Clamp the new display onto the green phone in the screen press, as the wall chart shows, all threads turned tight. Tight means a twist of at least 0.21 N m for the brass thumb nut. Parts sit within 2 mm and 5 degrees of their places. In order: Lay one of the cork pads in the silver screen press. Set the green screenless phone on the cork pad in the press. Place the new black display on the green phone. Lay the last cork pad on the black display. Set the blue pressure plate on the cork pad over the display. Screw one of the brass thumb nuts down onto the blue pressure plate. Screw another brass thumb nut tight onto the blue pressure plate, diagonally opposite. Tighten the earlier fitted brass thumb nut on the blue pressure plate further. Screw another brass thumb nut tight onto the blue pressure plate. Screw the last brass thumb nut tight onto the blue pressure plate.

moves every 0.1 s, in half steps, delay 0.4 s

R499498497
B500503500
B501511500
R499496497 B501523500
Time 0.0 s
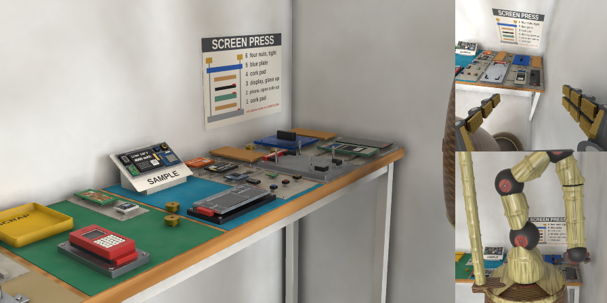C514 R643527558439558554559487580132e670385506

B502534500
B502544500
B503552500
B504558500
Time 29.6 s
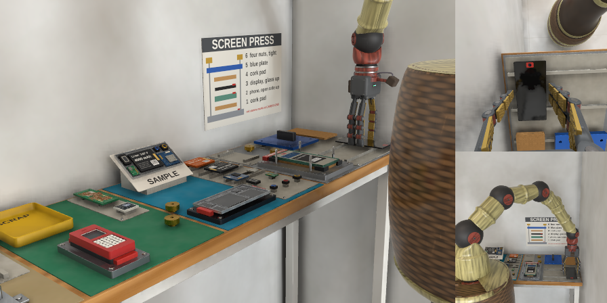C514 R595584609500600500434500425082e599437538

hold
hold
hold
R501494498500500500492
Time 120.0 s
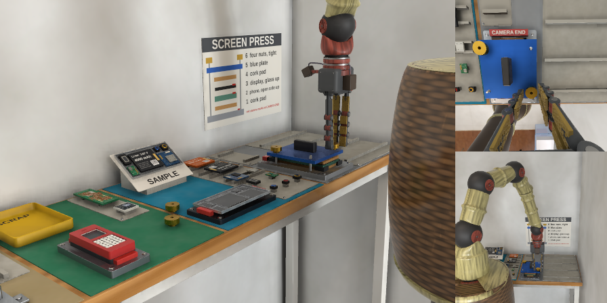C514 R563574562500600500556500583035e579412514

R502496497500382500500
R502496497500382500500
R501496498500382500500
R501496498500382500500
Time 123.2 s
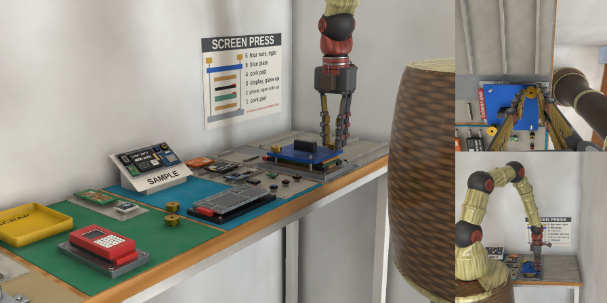C514 R563573562500600500571500430026e579412514

R503498495498618499500
R504498493498616499500
R504498493500616500500
R504498493498616499500
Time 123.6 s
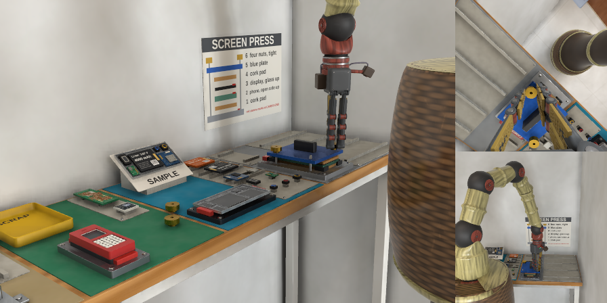C514 R563573562499600500498500400026e579412514

R504498493498618499500
R504498493498618499500
R502498492500616500500
R502498492500616500500
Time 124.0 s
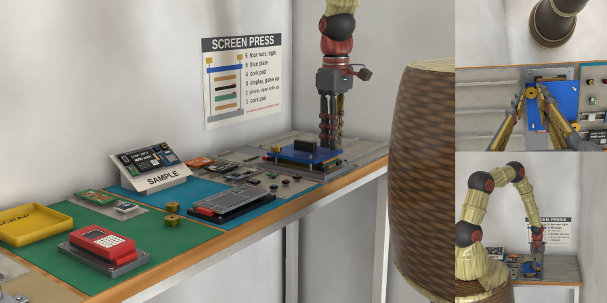C514 R563573562499600501426500433026e579412514

R502498492498616499500
R502498492497618501500
R501498491500618500500
R501498491500616500500
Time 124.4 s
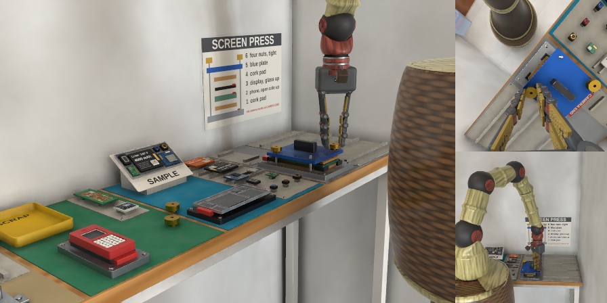C514 R563573563500600501400500508026e579412514

R500498493500616500500
R500498493499616502500
R500498493500618500500
R500498493500618500500
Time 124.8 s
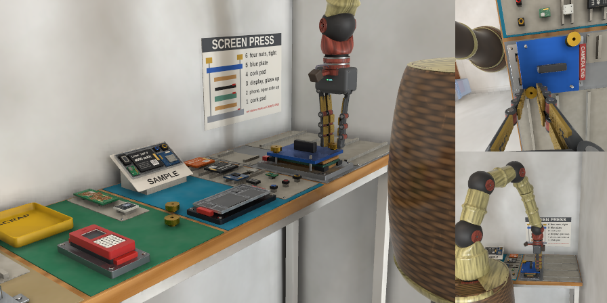C514 R563573562500600500438500578026e579412514

R499498495500616500500
R500498496499612502510
R500498496499594502509
R500498496500572500500
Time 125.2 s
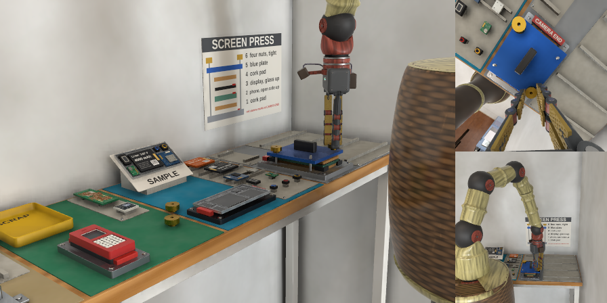C514 R563573562500600501514499599026e579412514

R500498496500540500500
hold
hold
hold
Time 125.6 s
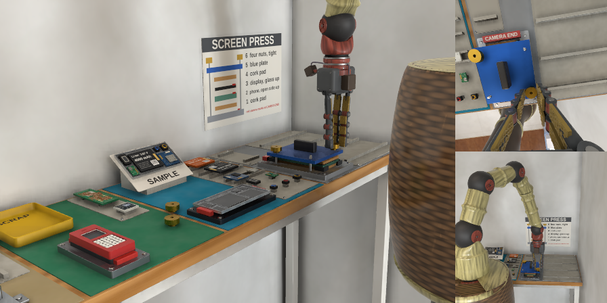C514 R563573562499600500578500562026e579412514

hold
hold
R499496497500454500500
R499496497500408500500
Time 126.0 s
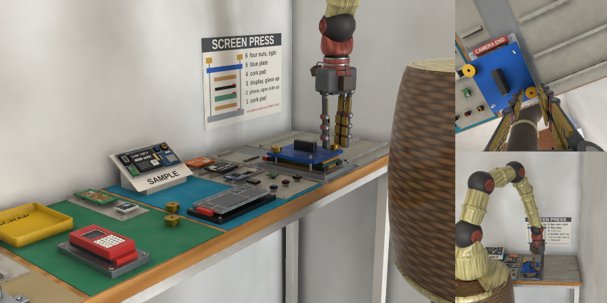C514 R563574562500600500588500547035e579412514

R501496498500384500500
R502496497500382500500
R502496497500382500500
R500496496500382500500
R499496497500382500500
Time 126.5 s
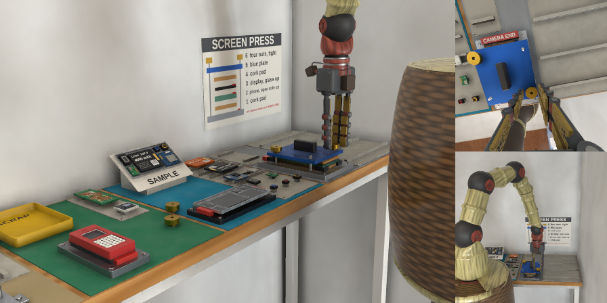C514 R563574562500600500570500572035e579412514

R501496498500382500500
R501498498502384501500
R501498498500384500500
R502496497500382500500
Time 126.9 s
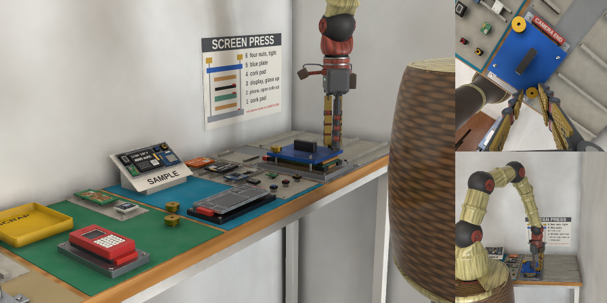C514 R563574562500600500494500600035e579412514

R501496498500382500500
R502496497500382500500
R499496497500382500500
R499496497500382500500
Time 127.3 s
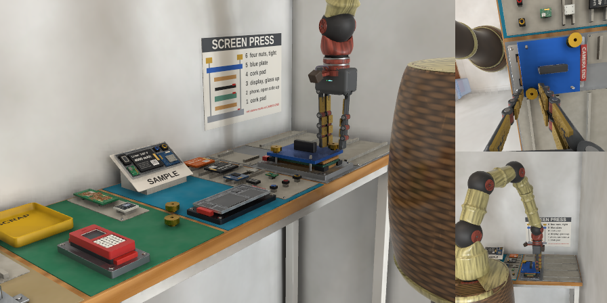C514 R563574562500600500423500564035e579412514

R499496497500382500500
R501498498500382500500
R501496498500382500500
R501496498500384500500
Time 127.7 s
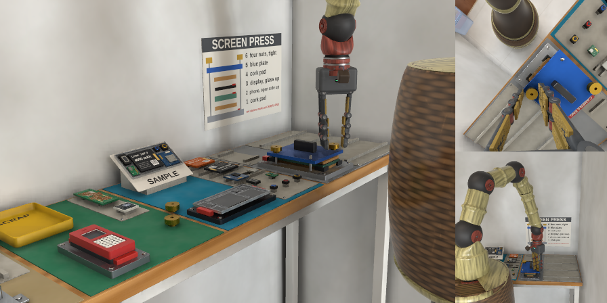C514 R563574562500600500401500486035e579412514

R499496497500382500500
R499498497500382500500
R499496497500382500500
R499496497502382501500
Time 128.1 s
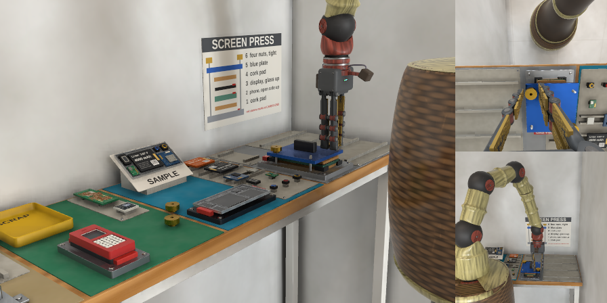C514 R563574562500600500444500417035e579412515

R499496497502382501500
R500496496500384500500
R502496497500384500465
R501496498500386500500
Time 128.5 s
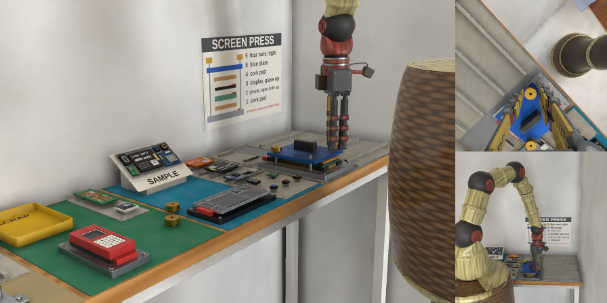C514 R563574562500600500523500403035e579412515

R501498498500392500500
R499496497500418500500
R500496496500446500500
R500496496500474500500
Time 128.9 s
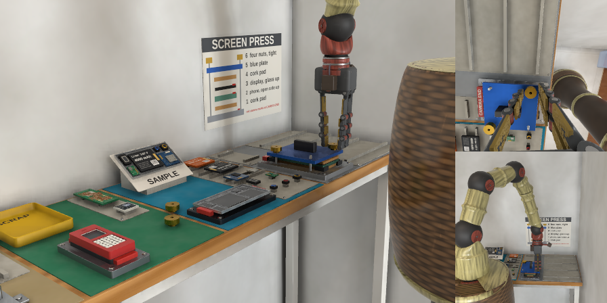C514 R563574562500600500587500451035e579412515

R500496496500490500500
hold
hold
hold
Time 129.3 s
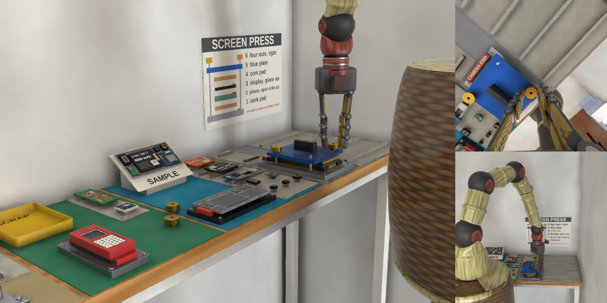C514 R563574562500600500600500508027e579412515

hold
R502496497500544500500
R502496497500588500500
R502496497500612500500
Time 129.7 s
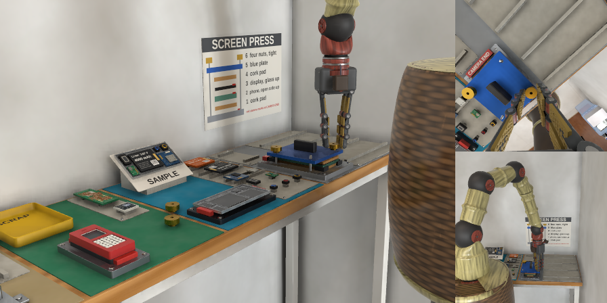C514 R563574562500600500599500513026e579412515

R502496497500614500500
R502496497500616500500
R502496497500616500500
R502496497500614500500
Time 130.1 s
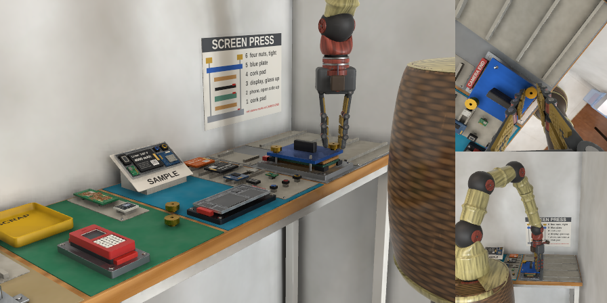C514 R563574562500600500599500484026e579412515

R503496495500614500500
R503496495500614500500
R505496496500616500500
R503496495500616500500
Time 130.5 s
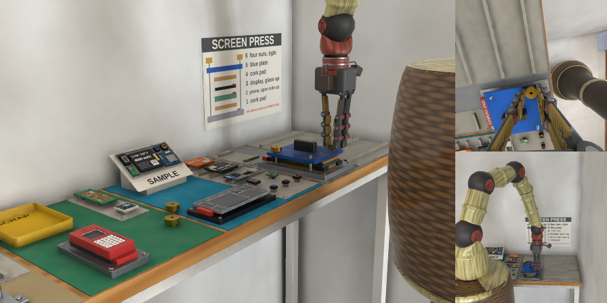C514 R563574562500600500558500418026e579412515

R504496493500614500500
R504496493498614499500
R504496493498614499500
R504496493498614499500
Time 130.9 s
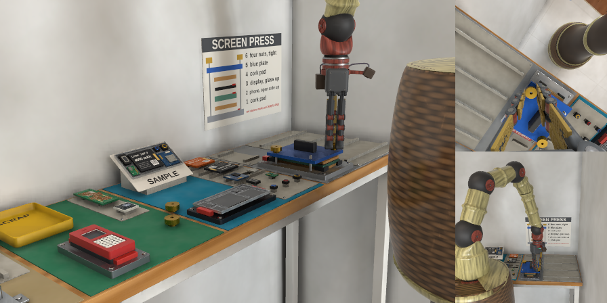C514 R563574562499600500482500402026e579412515

R504496493498614499500
R502496492498616499500
R502496492498616499500
R502496492498614499500
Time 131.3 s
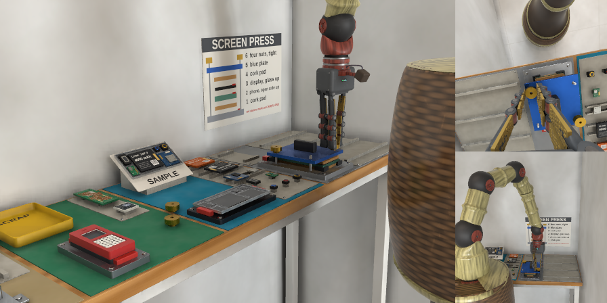C514 R563574562499600501417500444026e579412515

R502496492498614499500
R502496492500616500500
R501496494500612500500
R501496498500468500500
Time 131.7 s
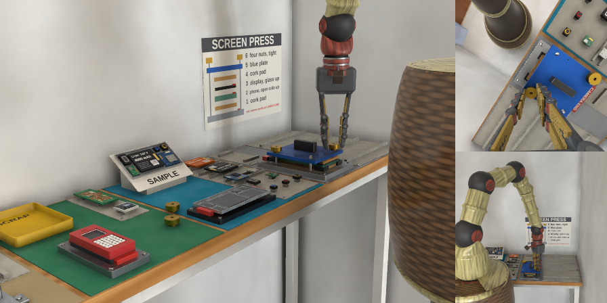C514 R563574562500600501402499520026e579412515

hold
hold
hold
hold
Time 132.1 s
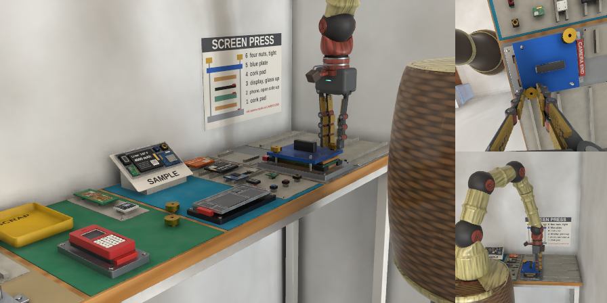C514 R563574562500600501444499583026e579412514

R501496498500546500500
R501496498500592500500
R501496498500618500500
R501496498500620500500
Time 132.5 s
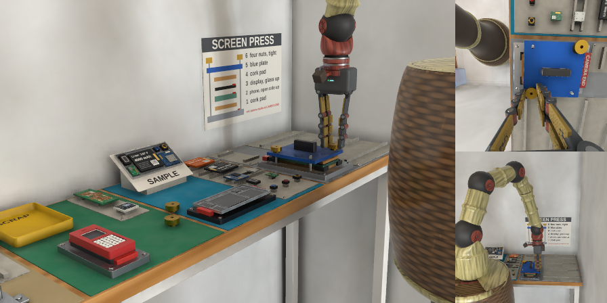C514 R563574562500600501420499560025e579412515

R501496498500622500500
R501496498502622501500
R501496498503624499500
R501496498501616498500
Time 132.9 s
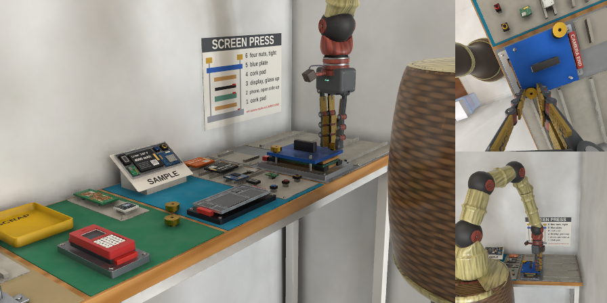C514 R563574562500600500459500591026e579412515

R501496498500574500500
R502496497500532500500
hold
hold
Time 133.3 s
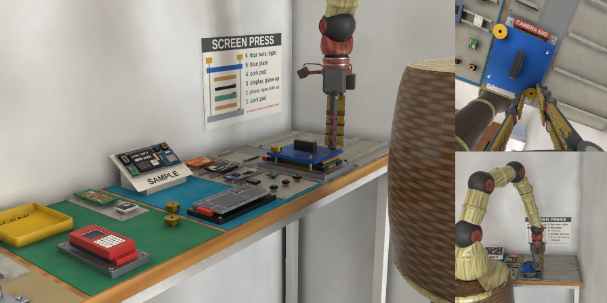C514 R563574562499600501541500591026e579412515

R501496498500502500510
hold
hold
hold
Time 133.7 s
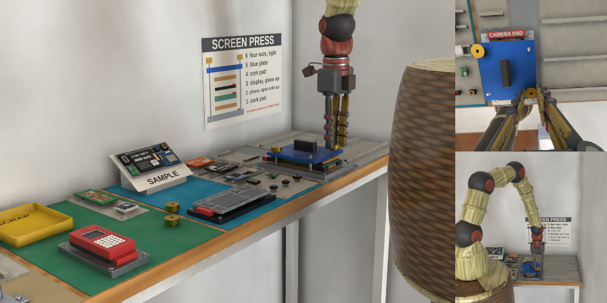C514 R563574562500600500568500574025e579412515

hold
hold
hold
hold
R499492497501490498508
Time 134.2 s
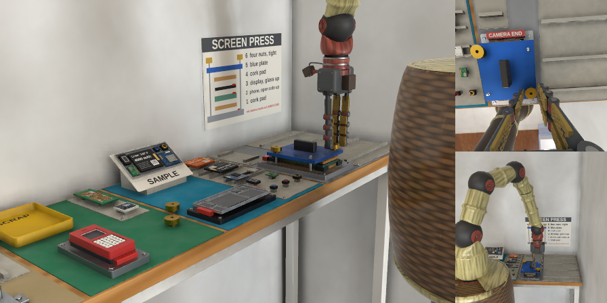C514 R563574562500600500568500573036e579412515

R499488497501478498500
R499480497500458500500
R502472497500438500500
R501464498500416500500
R497460498500402500500
R490466497500394500500
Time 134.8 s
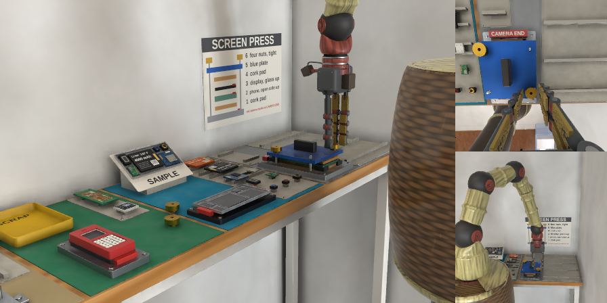C514 R563573562500600500563499578036e579411514

R484476495498392499500
R480486495498392499500
R474492497500392500500
R471494495500392500500
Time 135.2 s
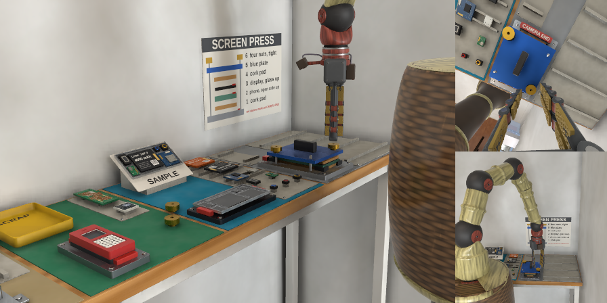C514 R563567562500600501513499599043e580407512

R469496494500392500500
R469496494500392500500
R469496494500392500500
R471496495500394500500
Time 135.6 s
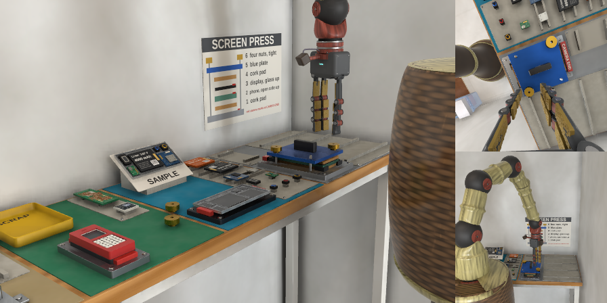C514 R559564562500600501441500581043e578405510

R471496495498394499500
R469496494498392499500
R468496495500392500500
R469498494500392500500
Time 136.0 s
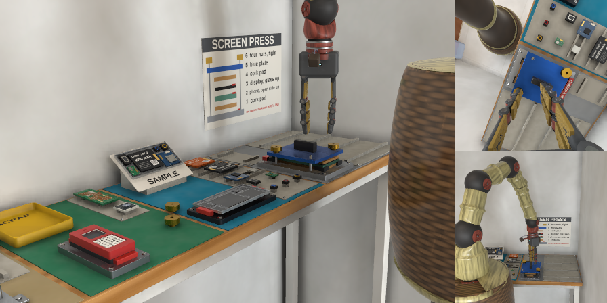C514 R552564561500600501402500518043e574405509

R471498495500392500500
R472498493500392500500
R469496494500392500500
R469496494500392500500
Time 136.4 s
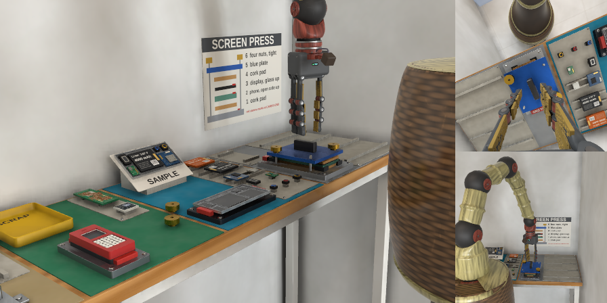C514 R546564561501600500416501445043e570406508

R468496495500392500500
R469496494500392500500
R468496495500392500500
R471496495498392499500
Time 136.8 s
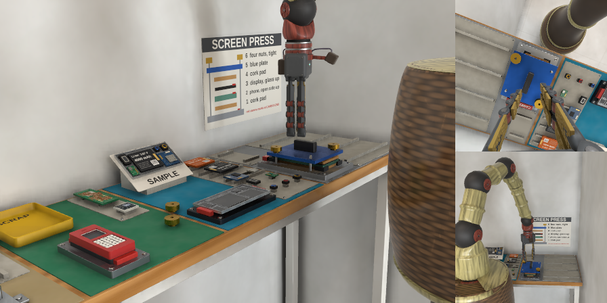C514 R540564560501600501477501403043e567407508

R471498495498392499496
R473502494499392502500
R478510494499394502500
R486522496500402500500
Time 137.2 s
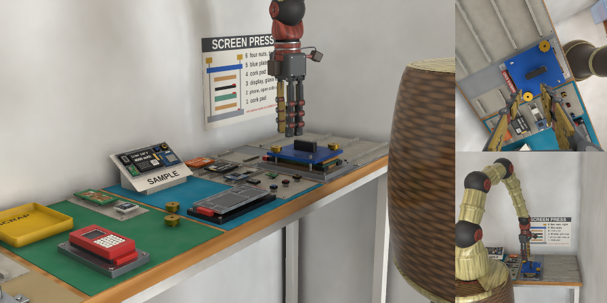C514 R533564559501600501551501414043e563408507

R493532496500414500500
R498534496500428500500
R499528497500444500500
R501518498502462501500
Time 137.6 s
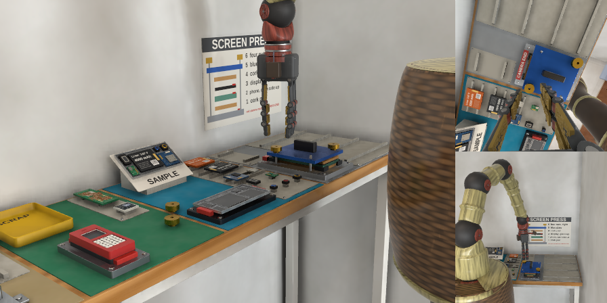C514 R527565558500600500596500473043e560410507

R502510497502476501460
R502502497
R502498497500496500500
hold
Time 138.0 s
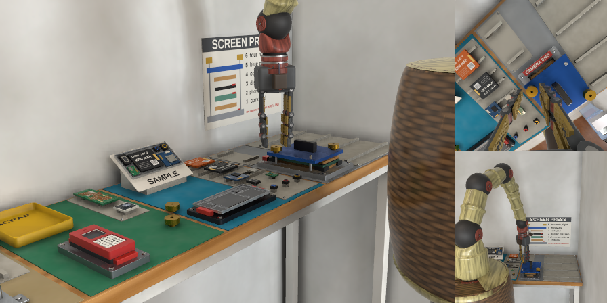C514 R526572558501600500597499525039e557415509

hold
hold
hold
hold
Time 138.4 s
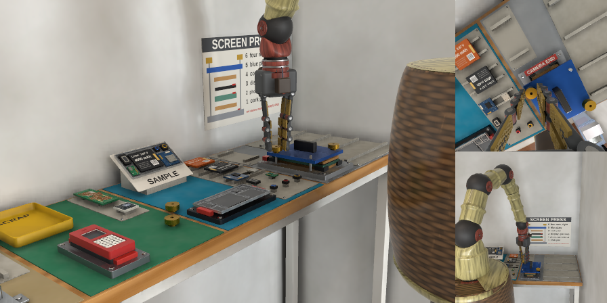C514 R527574559500600501594499535026e557416510

hold
hold
R498496496500544500500
R498496496500588500500
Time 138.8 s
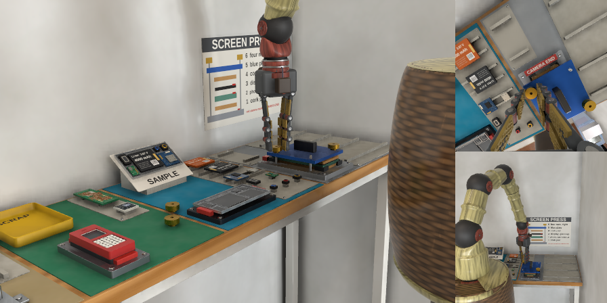C514 R527574559501600501593499536026e557416510

R498496496502612501500
R498496496502614501500
R499496497502616501500
R499496497501610503500
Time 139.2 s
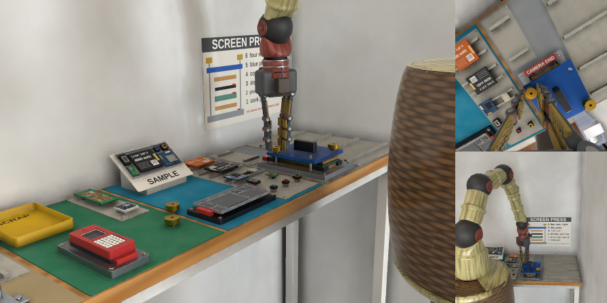C514 R527574559501600501596499527025e557416510

R499496497501586503500
R499496497501558503500
R499496497502544501500
R499496497502540501500
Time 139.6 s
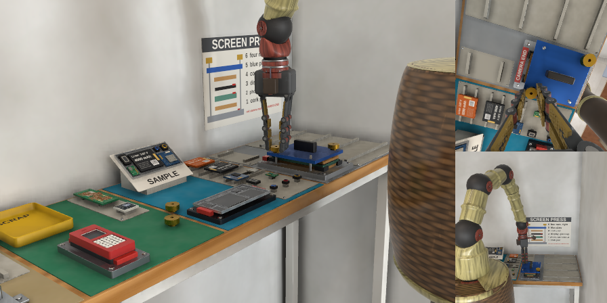C514 R527574559501600501587499451025e557416510

R499496497502540501500
R500496496501540503500
R500496496501538503500
R500496496500538500500
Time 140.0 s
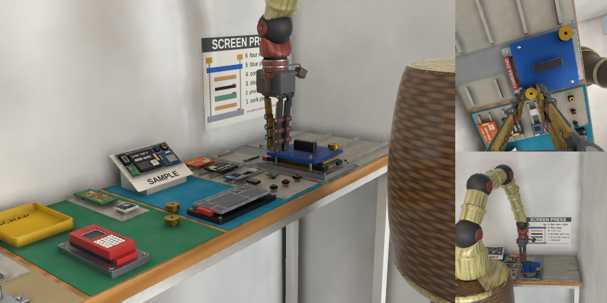C514 R527574559501600500556500417025e557416510

R500496496500540500500
R500496496500540500500
R500496496500538500500
R500496496500538500500
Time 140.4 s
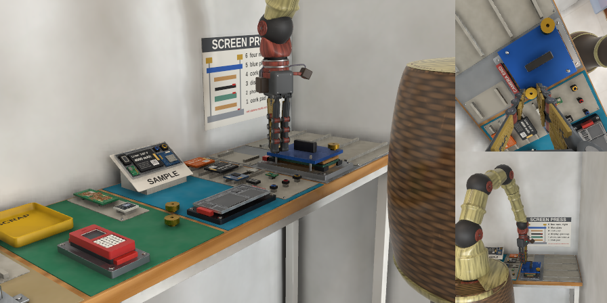C514 R527574559500600500532500405025e558416510

R500496496500540500500
R500496496502540501500
R500496496502540501500
R500496496500538500500
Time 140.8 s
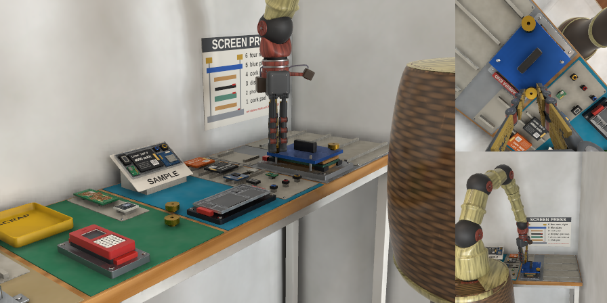C514 R527574559500600500507500400025e558416510

R500496496500538500500
R500496496500544500500
R500496496500568500500
R499496497500500500500
